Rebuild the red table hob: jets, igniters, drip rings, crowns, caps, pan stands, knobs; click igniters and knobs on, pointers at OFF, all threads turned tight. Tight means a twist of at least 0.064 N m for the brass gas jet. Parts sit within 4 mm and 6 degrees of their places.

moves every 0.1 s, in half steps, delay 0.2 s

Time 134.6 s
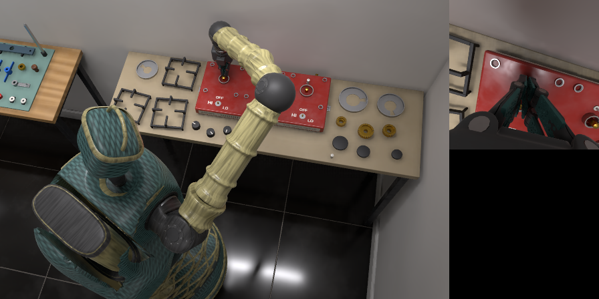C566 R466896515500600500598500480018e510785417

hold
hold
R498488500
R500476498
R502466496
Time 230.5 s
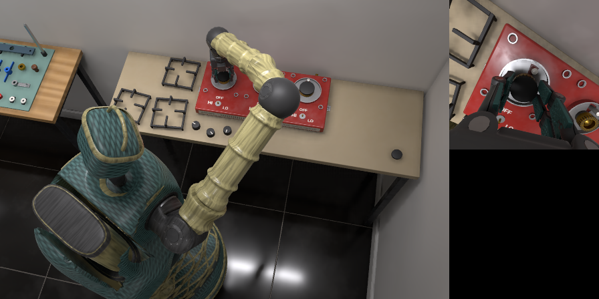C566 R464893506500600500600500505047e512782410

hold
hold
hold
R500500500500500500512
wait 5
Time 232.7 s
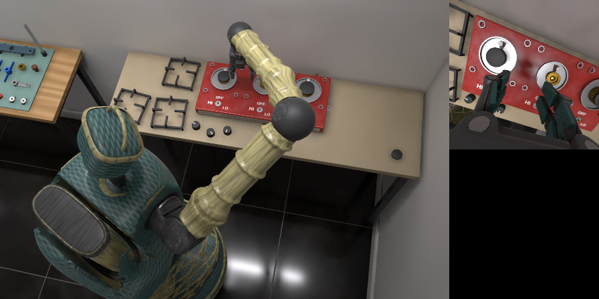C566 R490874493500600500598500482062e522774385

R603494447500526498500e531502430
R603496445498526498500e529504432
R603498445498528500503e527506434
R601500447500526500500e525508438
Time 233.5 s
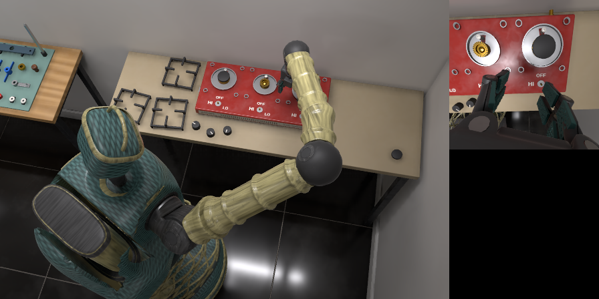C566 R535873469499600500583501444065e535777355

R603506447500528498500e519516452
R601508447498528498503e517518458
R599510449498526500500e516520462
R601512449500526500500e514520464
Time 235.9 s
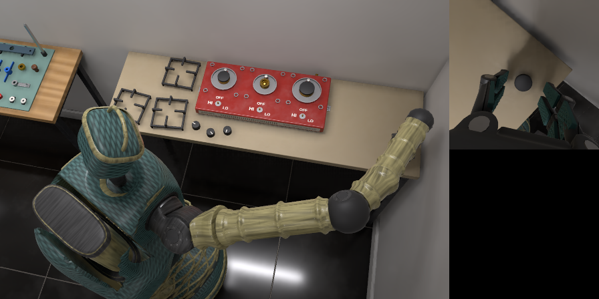C566 R629903421500600500514500401068e554806335

hold
hold
R496498500
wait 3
R500516502500500500485
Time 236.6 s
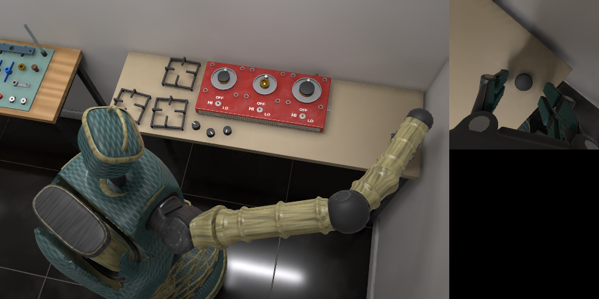C566 R628903421500600500514500401068e554806335

R498532504500500500483
R498534504
R500526502
R498514498
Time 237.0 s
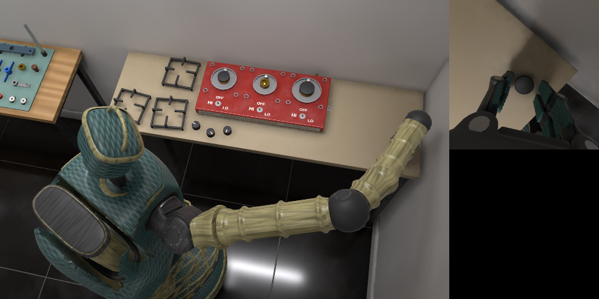C566 R628908421500600500514500401051e555808336

hold
hold
R498498502500500500483
hold
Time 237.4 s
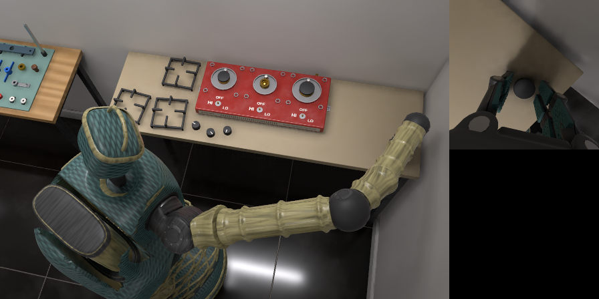C566 R628910421500600500514500401051e555808336

hold
R500498500500500500494
hold
hold
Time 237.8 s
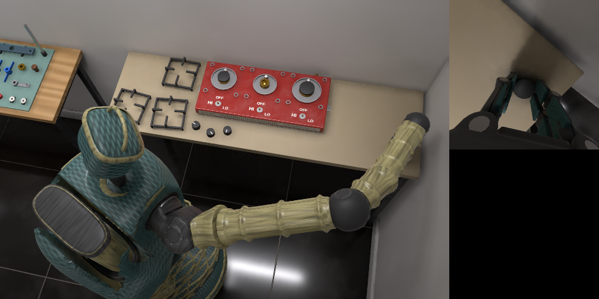C566 R628910421500600500514500401037e555808337

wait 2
R494490504
R488480506
R480468512e494486494
R470460518e492480496
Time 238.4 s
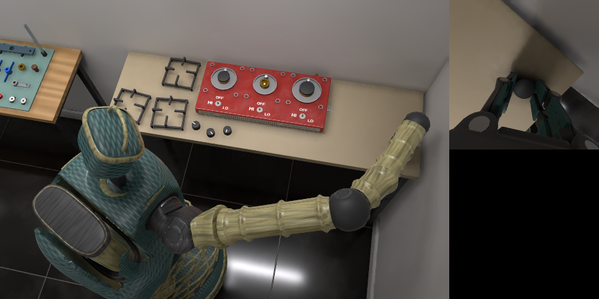C566 R627909422500600500514500401037e555807336

R456454527e486470500
R444450535e482462504
R429450545e480458508
R419452551e478458512
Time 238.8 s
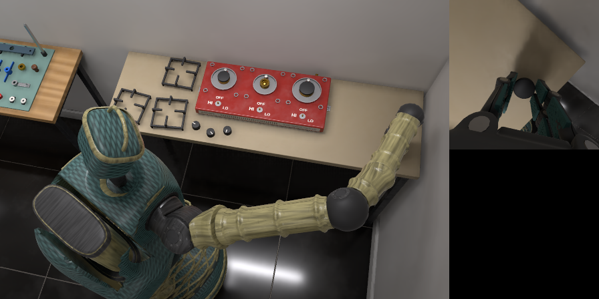C566 R618899427500600500514500401037e552801336

R411458557e478460518
R405464559e476460524
R401472561e476462530
R401476563e478464532
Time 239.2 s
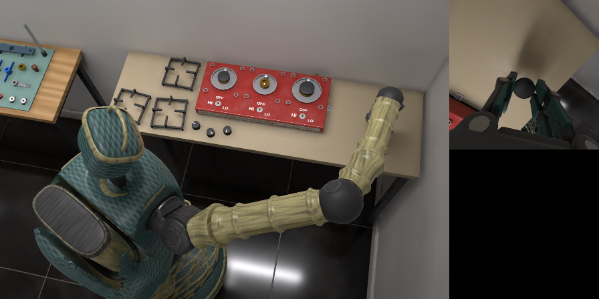C566 R599890439500600500514500401037e547791340

R401480563e478466538
R401484563e475468542
R399486563e473472544
R399486563e473472546
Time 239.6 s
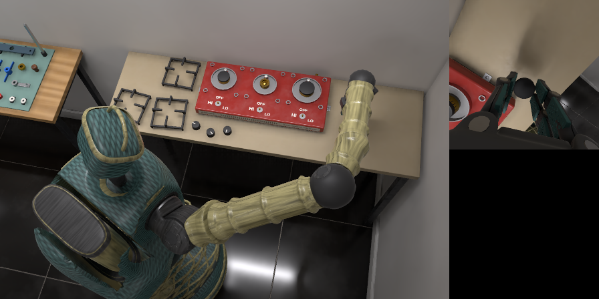C566 R577886453500600500514500401037e541783348

R401490561e473474550
R401492563e471476554
R401496563e469478558
R399498563e467480560
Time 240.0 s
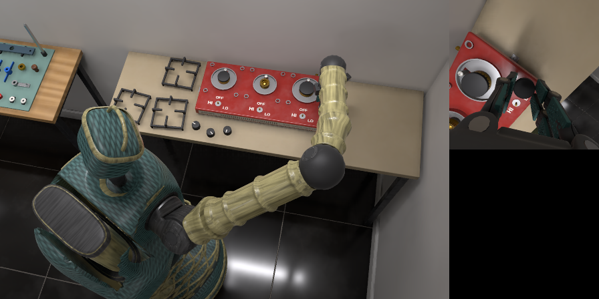C566 R555884467500600500514500401037e534777360

R399498563e465482562
R401500563e465484564
R405504559e465488562
R407510557e463492562
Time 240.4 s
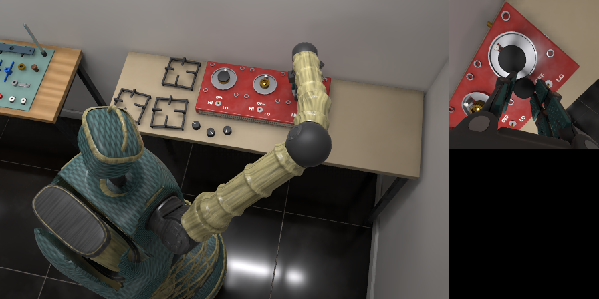C566 R533884481500600500514500401037e526772374

R415512553e467496558
R425512547e469498554
R440512537e475500544
R454512527e482502534
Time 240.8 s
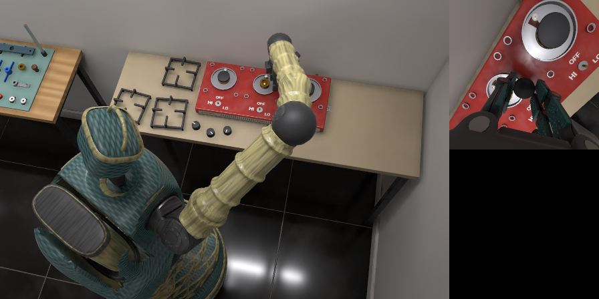C566 R514886492500600499514499401037e518771388

R470510520e488504522
R482508512e492504514
R490504506e496502508
R494502502e500500504
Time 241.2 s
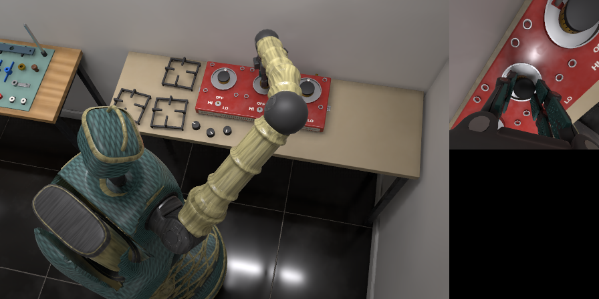C566 R506889497500600500514500401037e515772394

hold
R500500500
hold
hold
hold
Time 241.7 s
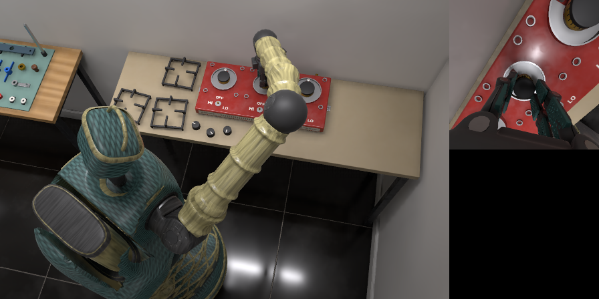C566 R506890497500600500514500401037e515772394

hold
R500500500
hold
R500500500
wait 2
R498508498
R496516498
R496518500
R498514500
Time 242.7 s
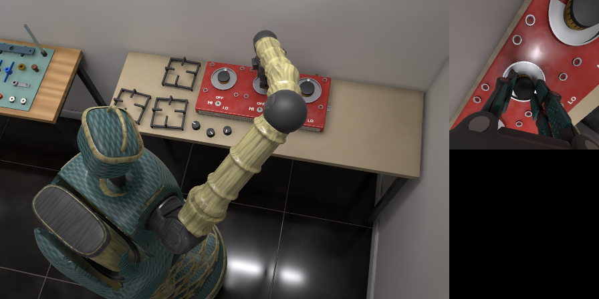C566 R506892497500600500514500401037e515772395

hold
hold
R500504500500500500512
hold
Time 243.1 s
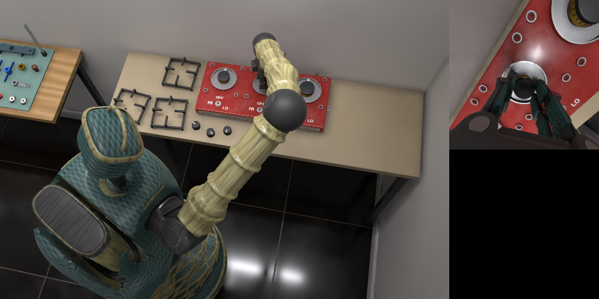C566 R505893497500600500514500401037e515773396

hold
hold
hold
hold
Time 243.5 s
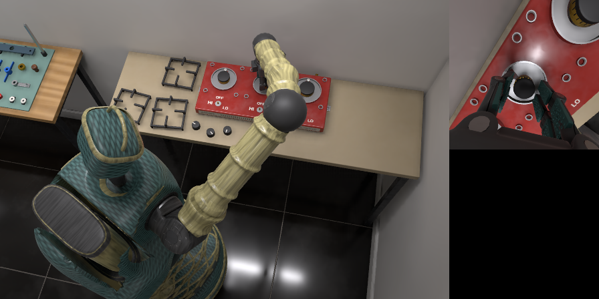C566 R505893497500600501514501401049e515773395

R498494500
R498484500
R492472502500496500500
R484466506500490500503e498494492
R470462510500482500500e498494494
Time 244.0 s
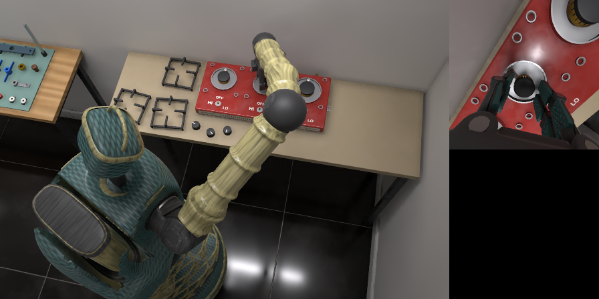C566 R505891497500600500515500401049e514771394

R458460513498472500506e494494500
R438462517498460500500e490496508
R422468521500450500504e490502516
R410478527500442500500e488506526
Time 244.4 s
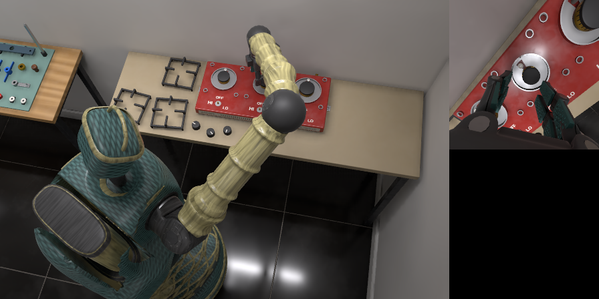C566 R497882500500600500532500405057e513770395

R400486529500436500506e486512538
R394494531500432500500e485518544
R390498531500430502504e483524550
R390504531500430502500e479528556
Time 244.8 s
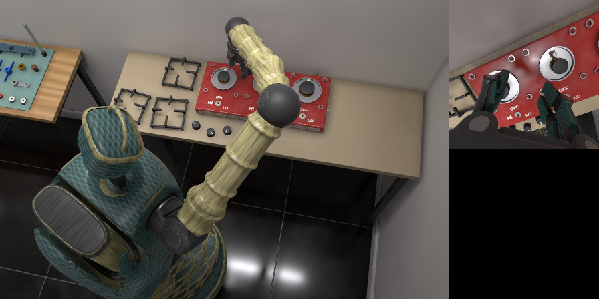C566 R477878505501600500571500430068e509772402

R392510531500430502500e477530560
R394514531500432500500e475534562
R394520531500432500503e471538564
R400526529500434502500e469540564
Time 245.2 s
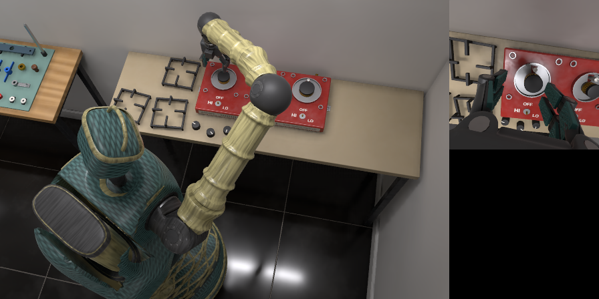C566 R452879512500600500597500477072e504779415

R406530527500440502500e469540560
R418536523502448502500e471540556
R430540519502454500500e473540550
R446536515500464500500
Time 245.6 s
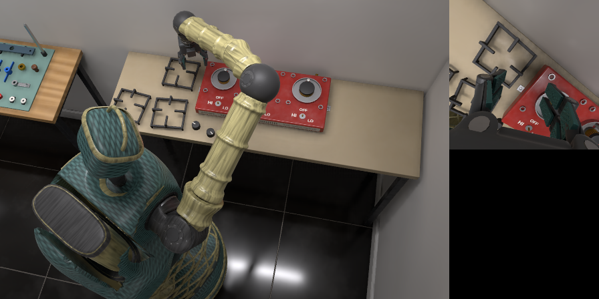C566 R431885518500600499597500525075e496788429

R460534509500474500500
R476526506502484502500
R486518504502492502500
R494510502
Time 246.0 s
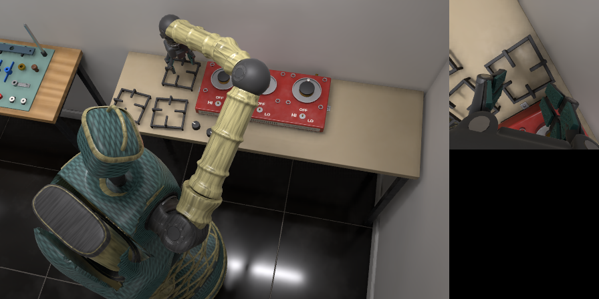C566 R420893521501600500587500549075e492794436

hold
R500502500500500500500
hold
R500500500
